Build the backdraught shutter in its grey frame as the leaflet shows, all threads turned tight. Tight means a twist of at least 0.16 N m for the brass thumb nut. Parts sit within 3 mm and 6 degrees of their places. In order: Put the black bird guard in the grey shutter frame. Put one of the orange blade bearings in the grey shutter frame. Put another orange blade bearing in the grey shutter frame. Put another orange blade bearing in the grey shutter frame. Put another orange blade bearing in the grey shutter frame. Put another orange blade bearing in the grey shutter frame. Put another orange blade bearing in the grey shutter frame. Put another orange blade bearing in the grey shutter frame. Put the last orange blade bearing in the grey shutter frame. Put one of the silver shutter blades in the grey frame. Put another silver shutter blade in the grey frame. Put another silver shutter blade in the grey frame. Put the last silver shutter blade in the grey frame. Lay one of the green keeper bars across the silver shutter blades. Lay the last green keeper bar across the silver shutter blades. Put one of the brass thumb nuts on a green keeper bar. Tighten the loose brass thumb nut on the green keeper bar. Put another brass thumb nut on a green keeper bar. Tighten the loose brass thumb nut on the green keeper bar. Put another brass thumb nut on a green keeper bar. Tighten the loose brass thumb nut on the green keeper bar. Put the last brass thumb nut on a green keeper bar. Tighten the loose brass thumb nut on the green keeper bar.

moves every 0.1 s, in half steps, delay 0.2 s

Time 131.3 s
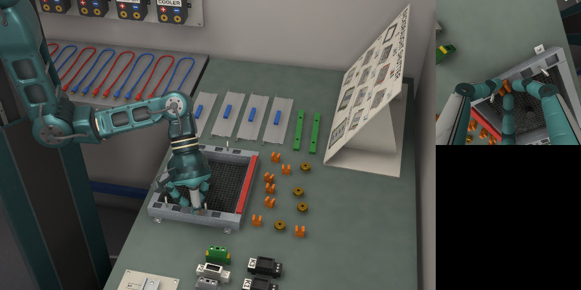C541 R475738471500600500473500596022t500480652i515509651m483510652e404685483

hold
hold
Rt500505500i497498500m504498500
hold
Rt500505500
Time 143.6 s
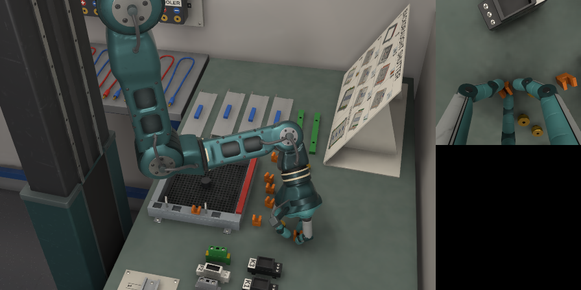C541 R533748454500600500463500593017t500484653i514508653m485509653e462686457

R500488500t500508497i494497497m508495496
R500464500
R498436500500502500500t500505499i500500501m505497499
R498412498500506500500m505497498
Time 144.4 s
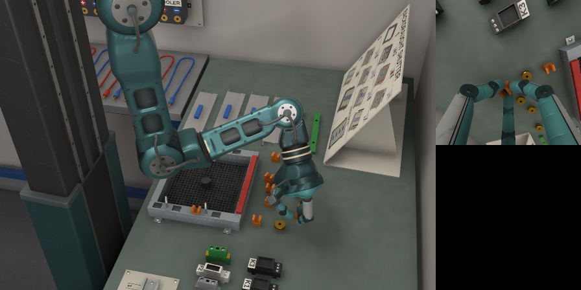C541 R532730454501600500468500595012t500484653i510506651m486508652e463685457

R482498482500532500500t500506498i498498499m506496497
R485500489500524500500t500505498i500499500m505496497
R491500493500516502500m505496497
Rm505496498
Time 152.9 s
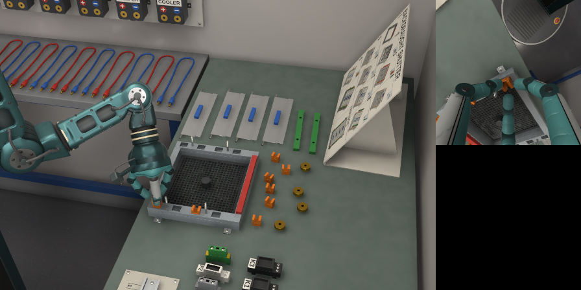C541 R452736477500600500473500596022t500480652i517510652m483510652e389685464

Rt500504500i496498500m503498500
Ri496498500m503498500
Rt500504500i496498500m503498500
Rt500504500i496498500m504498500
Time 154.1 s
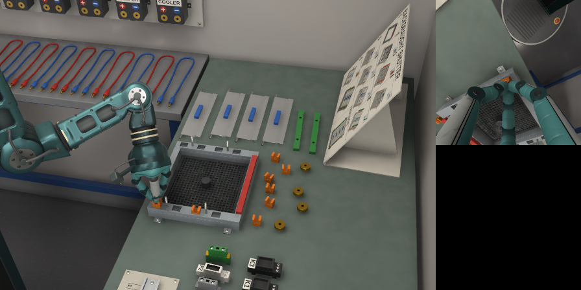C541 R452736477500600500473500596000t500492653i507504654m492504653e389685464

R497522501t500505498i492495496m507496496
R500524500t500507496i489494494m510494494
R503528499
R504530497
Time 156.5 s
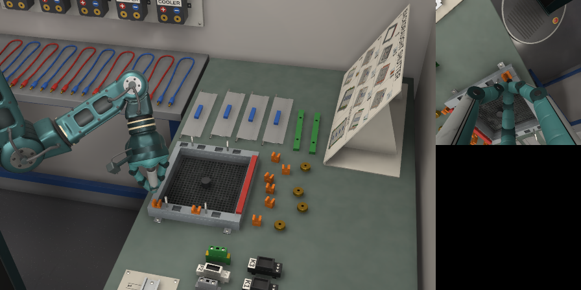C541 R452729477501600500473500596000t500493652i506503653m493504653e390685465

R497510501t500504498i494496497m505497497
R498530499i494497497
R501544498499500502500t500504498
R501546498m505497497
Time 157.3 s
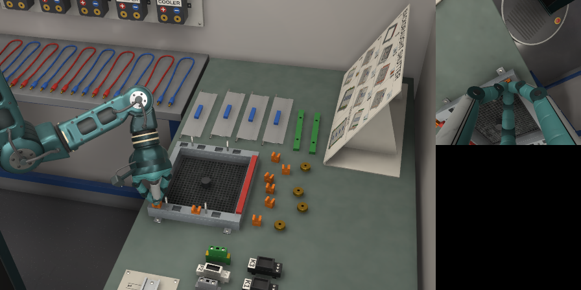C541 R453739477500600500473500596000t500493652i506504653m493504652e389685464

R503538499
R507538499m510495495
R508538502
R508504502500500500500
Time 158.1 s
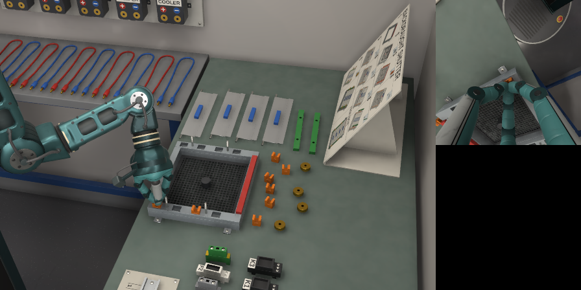C541 R454739477501600500473501596000t500493652i506504653m494504652e389686464

R498504499
R500502500
Ri490494494m509495495
R500490500
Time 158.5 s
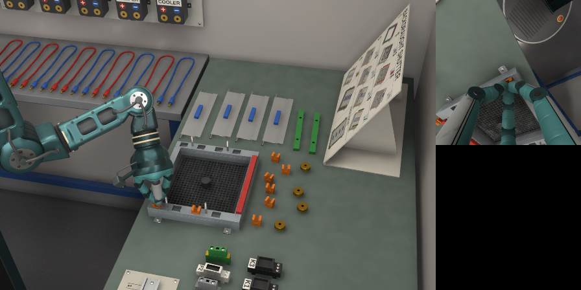C541 R454739477501600500473501596000t500493652i506504653m493504652e389685464

R500472500
R500458500
R500456500
R500468500
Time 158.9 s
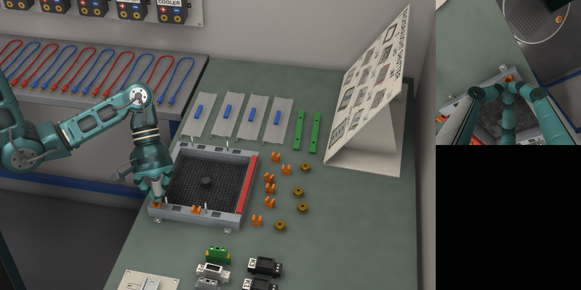C541 R454735477501600500473500596000t500493653i506504653m493504653e390685465

R500486500
hold
hold
R504492500499492502500t500504498i493496496m506497497
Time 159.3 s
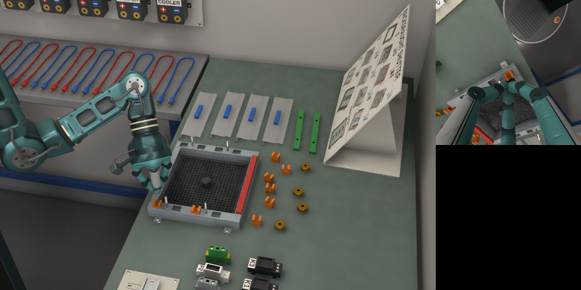C541 R454729477501600500473500596000t500493653i506504653m493504653e390685465

R512484499499484502500t500500499i498499498m501499498
R534486494500476500500t500490499i508505499m492504499
R555492490500470500500t500484499i514508499m487508499
R568496487500468500500t500485500i514508500m487507500
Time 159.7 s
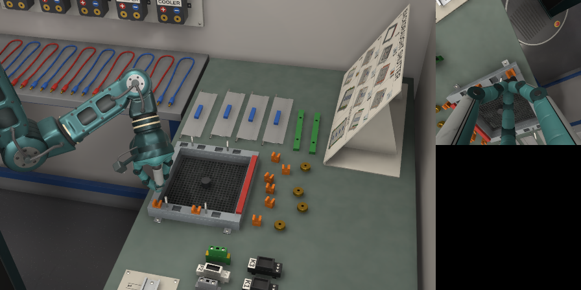C541 R456727476500600499465501594000t500492653i507504653m493504653e391685465

R572498487500466500500
R575500486500464500500t500497501
R572500487501466498500i501501500
R572500487501466498500
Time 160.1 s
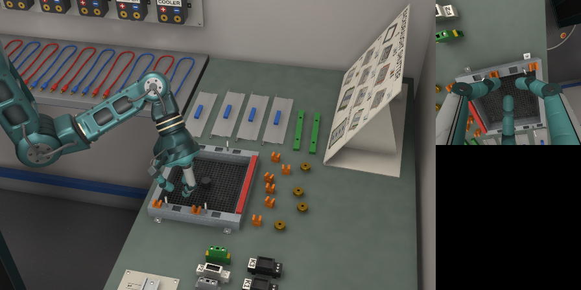C541 R471726474499600500443500582030t500476652i520512653m480511652e399684467

R569500488501464498500
R569500488501464498500
R569500488500466500500
R568500487498466499500
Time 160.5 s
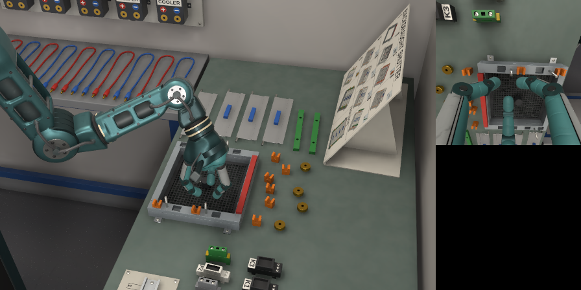C541 R486726471500600500423499564031t500476653i521512652m479512652e409682468

R568500487499466497500
R567500489501466498500
R565502488500466500500
R558520489500470500500
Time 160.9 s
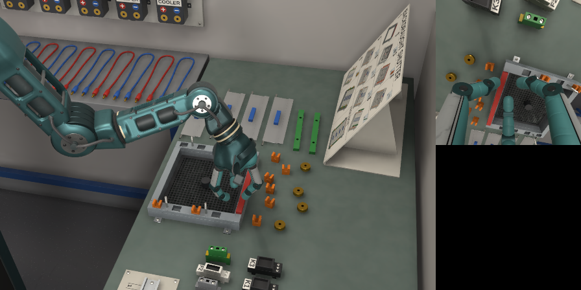C541 R501727468499600500409500542031t500476653i521512652m479512652e419678467

R548538491501474498500
R527544495501484498500
R508540497
R500524500
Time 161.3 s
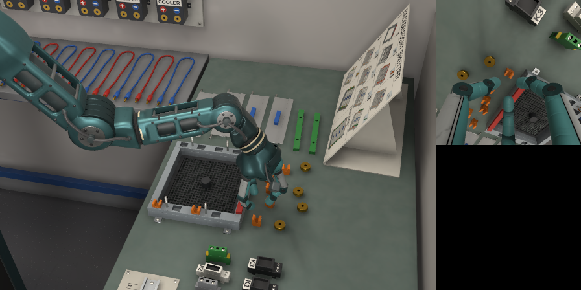C541 R513732466499600500402499521031t500476653i521512652m479512652e430672466

hold
R499500502
hold
hold
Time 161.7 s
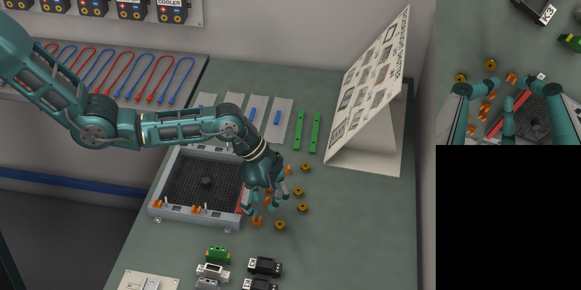C541 R514736466500600500402500521031t500476653i521512652m479512652e431671465

hold
R498514499500498500500
R498530499
R498540499501498498500
R500542500501498498500
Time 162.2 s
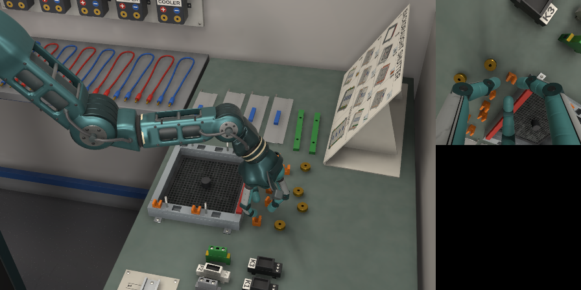C541 R513737466500600500402500520031t500476653i521512652m479512652e431672465

R500536500
R500524500
R500514500
hold
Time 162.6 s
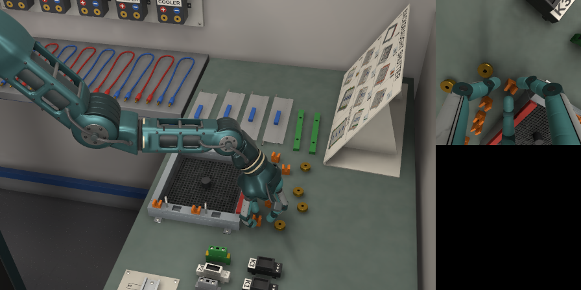C541 R513746466500600500402500519031t500476653i521512652m479512652e432671465

hold
hold
Rt500507499i495497500m504498500
Rt500512499i490494500m509495500
Rt500511500m510494500
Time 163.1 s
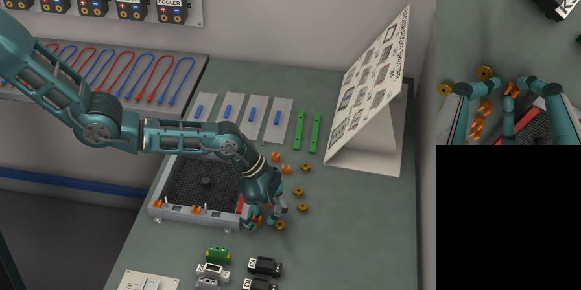C541 R513748466500600500402500519031t500476653i521512652m479512652e433670465

Rt500502499i496498498m503498499
Rt500503498i494496496m506496496
Rt500503497i493496495m507496495
Rt500505498i491495496m508495496
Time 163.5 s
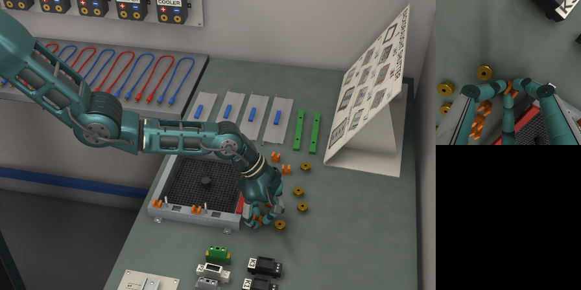C541 R513748466500600500402500519015t500487652i514508653m485509653e433670465

hold
hold
hold
R500488500
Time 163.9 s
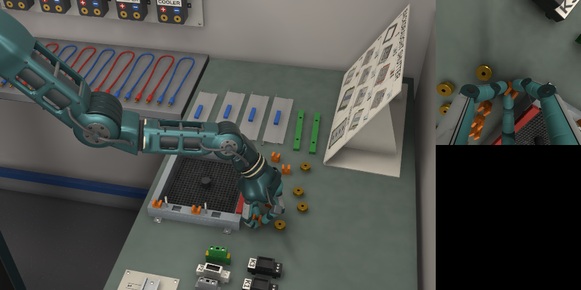C541 R513748466500600500402500519012t500489650i514508652m486508652e433670465

R500466500
R498440499
R496414500m508496496
R471416504
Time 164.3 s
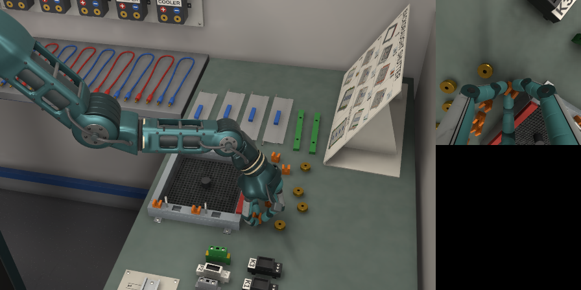C541 R513744466500600500402500519012t500489650i514508652m486508652e432671465

R436442510499504502500i492496496
R407470514i492496496
R398488516500504500500i492496496
R393498516500504500500i492496496
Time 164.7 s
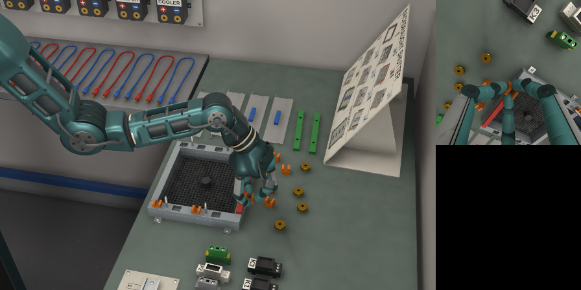C541 R507728467501600500402501520012t500489650i514508652m486508652e423676465

R391502516501504503500i491496496
R394508515i491496496
R398516516499502502500i491496496
R419530513i491496496
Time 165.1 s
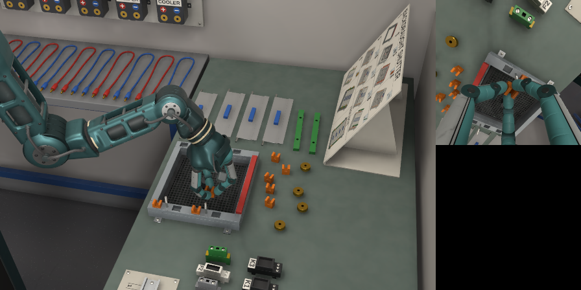C541 R484727471501600500403501523012t500489650i514508652m486508652e402684465

R455546508i491496496
R483550503i491496496
R497544501i491496495m508496496
R500530500i491496495
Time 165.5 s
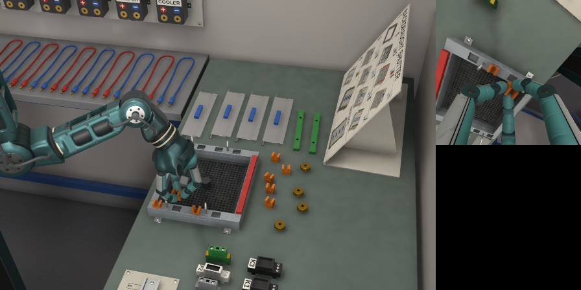C541 R467733473501600500403501524012t500489650i514508652m486508652e386686462

Ri491496495
Ri491497496m508496497
Ri491497496
R500500500i491497496m508496496
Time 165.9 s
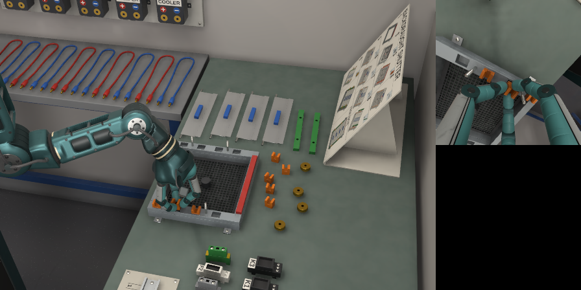C541 R466740473500600500403500524012t500489650i513508652m486508652e385686462

R502502501501498503500i491497496m509496496
R504504502501496507500i491497496m509496496
R504506502503496508500i491497496m508496496
R502506501501496507500i491497496m508496496
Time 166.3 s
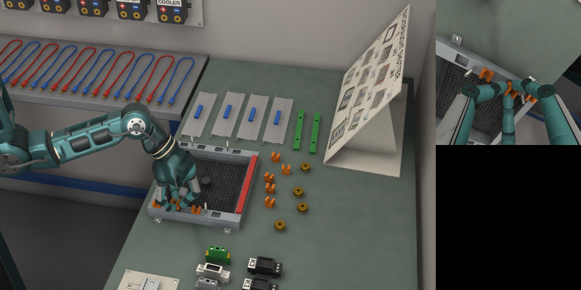C541 R466740473499600500403499523012t500489650i513508652m486508652e385686462

R500508500i491497496m508496496
R500508500i491497496m508496496
R500506500i491497496m509496496
Ri491497496m509496496
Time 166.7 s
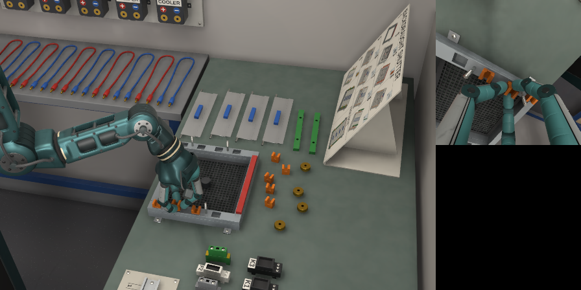C541 R466741474495600500402495520012t500489650i513508652m486508652e388685463

Ri491497496m508497496
Ri491497496m508497496
Ri491497496m509497496
Rt500501500i495499498m504498498
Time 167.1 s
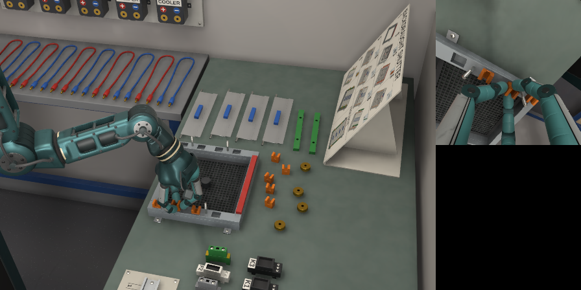C541 R466741474495600500402495520012t500489650i513508652m486508652e388685463

Rt500499500i499500500m500500501
Ri501500500m499500500
Rt500498500i501501500m499501500
R500504500t500497500i502501500m498501500
hold
Rm499501500
hold
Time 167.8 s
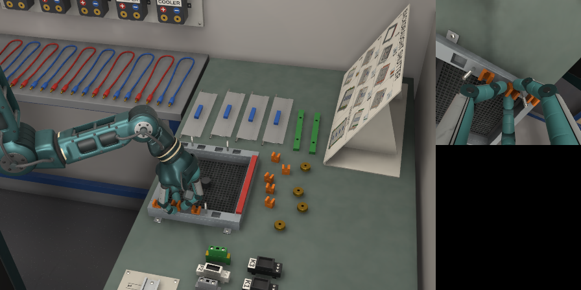C541 R467742473495600500402495520016t500488650i515509652m484509652e388686463

R500492500t500498501m501500500
R498478499501502498500t500496502i501500500m500500501
R496472500500504496500t500495502
R496476500500506491500
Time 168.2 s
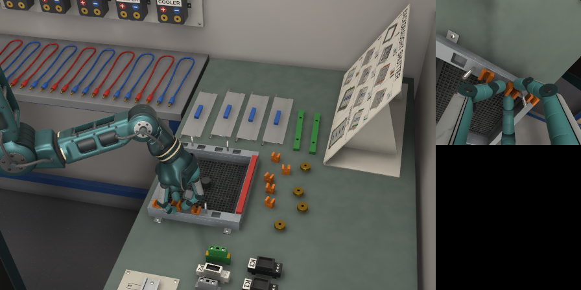C541 R466741473495600500402495521019t500485650i516509652m483510652e388685463

R496484500
R497494501500502496500m500500499
Rt500499500
hold
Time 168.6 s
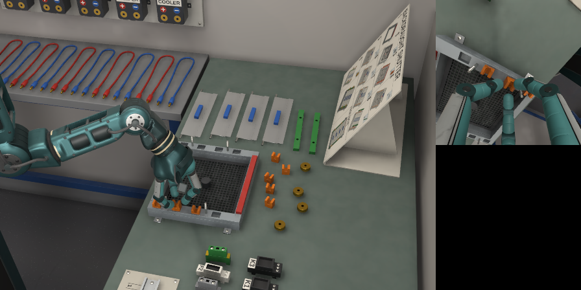C541 R466736473500600501403500524022t500481652i517510652m483510653e385686462

hold
Rt500504500i496498500m504498500
hold
Ri496498500
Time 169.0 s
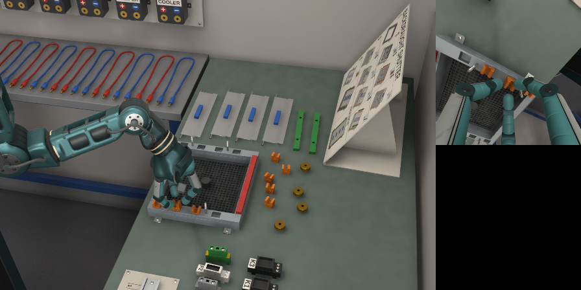C541 R466736474500600501403500524022t500480652i517510652m483510652e384686462

Rt500504500i496498500m504498500
Rt500504500i496498500m504498500
Rt500504500i496498500m504498500
Rt500504500i496497500m504498500
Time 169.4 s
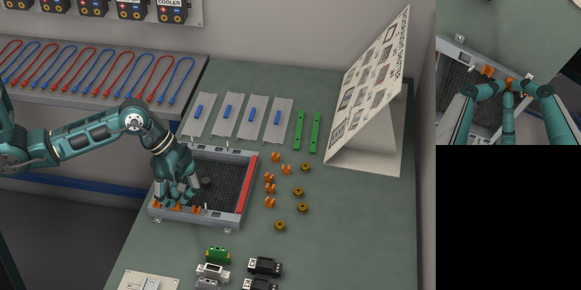C541 R466736474500600501403500524012t500485652i512507653m488507652e384686462

Rt500504500i496497500m504498500
Rt500504500i495497500m504498500
Rt500504500i495497500m504498500
R500504500t500504500m504498500
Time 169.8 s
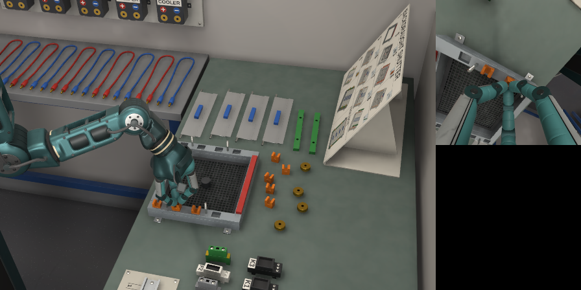C541 R466736474500600501403500524002t500490652i508505653m492505652e384686462

R500512500499500502500t500503499i495497497m504498498
R498518499t500505498i493496496m507496497
R498520499t500506497i491495495m509495495
R498526499t500508496i488493493m511493494
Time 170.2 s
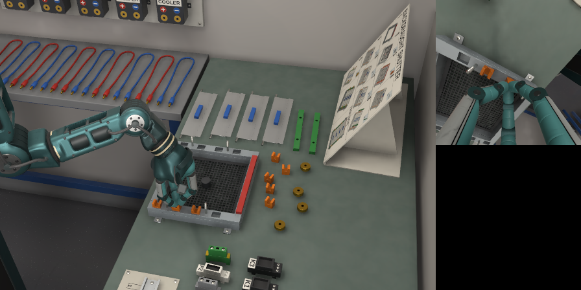C541 R466738474500600500403500524000t500492653i507504654m493504654e385686462

R498530499
R498532499
R498536499
R498536499
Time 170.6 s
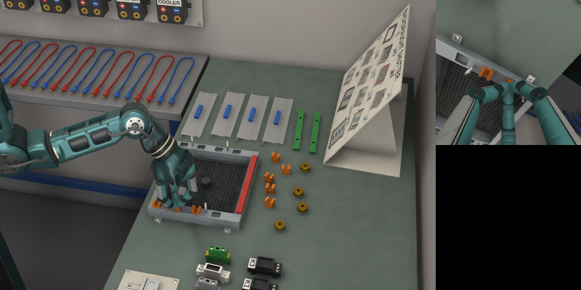C541 R466739474501600500403501524000t500493653i507504654m493504653e385685462

R504536500
R503536504
R497536507
R490536507
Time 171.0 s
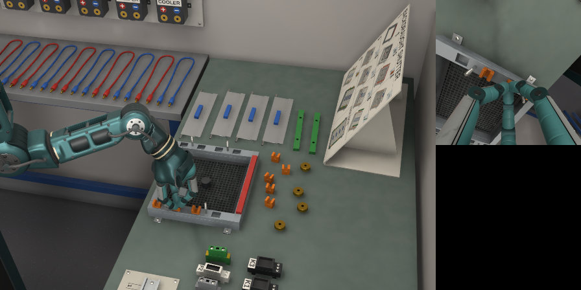C541 R466739473500600501403500524000t500493652i507504654m493504653e386685462

R487536500
R488536497
R493536492
R496528494
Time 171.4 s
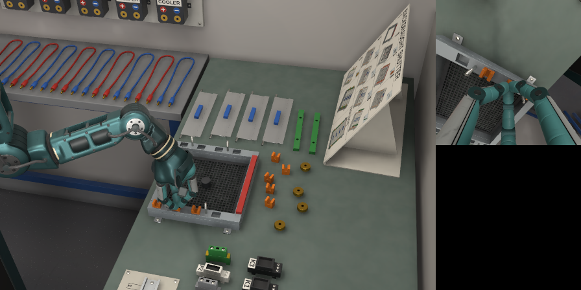C541 R466739473501600501403501524000t500493652i507504653m493504653e385686462

R496512498
R496490500
R496464500
R497448501i489494494
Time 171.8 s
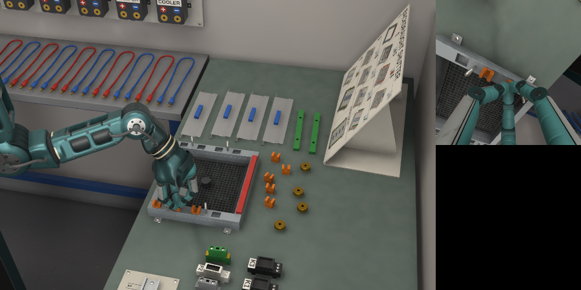C541 R466739473499600501403499524000t500493652i507504654m493504653e385686462

R496454503
R499470502
hold
hold
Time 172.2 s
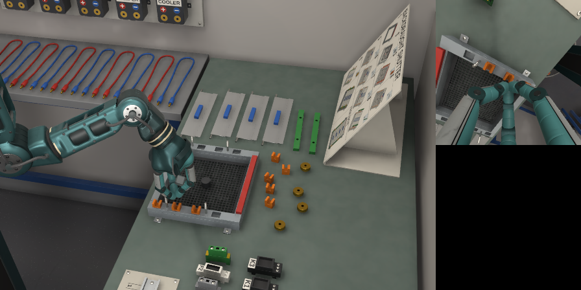C541 R465730474500600500403500524000t500493653i506504654m493504653e385686462

hold
Rt500504498i493496496m506497496
R505494504500502500500t500502499i495497497m504498497
R519484511500506500500t500494500i503502499m497502499
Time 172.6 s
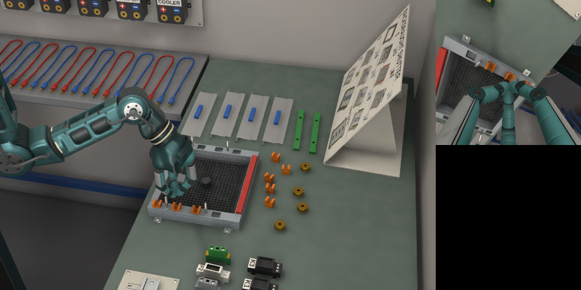C541 R466729473499600500403499524000t500493653i506504654m493504653e386686462

R540482523500510500500t500486500i512507499m489506499
R565490535500518500500t500484500i514508499m487508500
R581498544500524500500t500489500
R585500549500526500500
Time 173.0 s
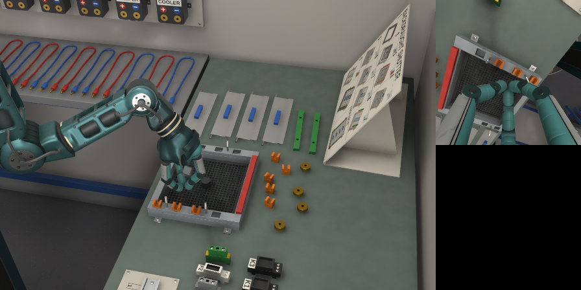C541 R472726477500600500405499530012t500484653i511507652m488507652e392685464

R583500550498526499500
R580498546498526499500
R568498538501522498500
R549500527501516498500
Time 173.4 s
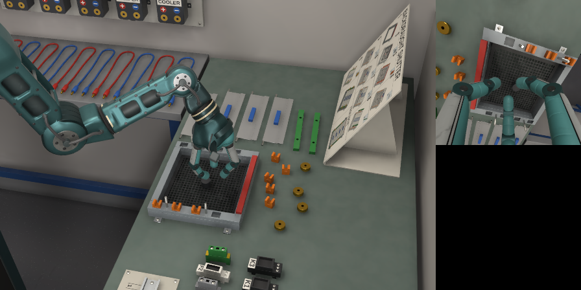C541 R490726488499600500412500548031t500477653i521512652m480512653e412681472

R528500515500510500500
hold
R502500501
hold
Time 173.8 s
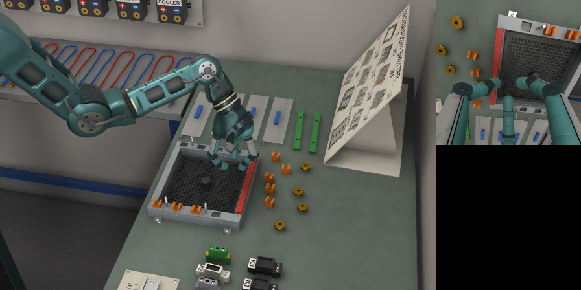C541 R500726493499600500418499557031t500477653i521512652m479512653e424674478

hold
B504500501
B516500504
B532500508
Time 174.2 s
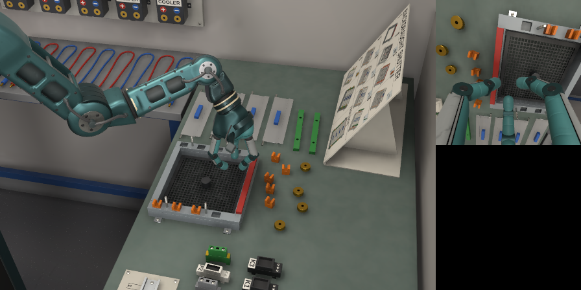C541 R500726493500600500418500557031t500477653i521512653m479512653e424674478

B545500511
B548501512
B543501511
B531500507
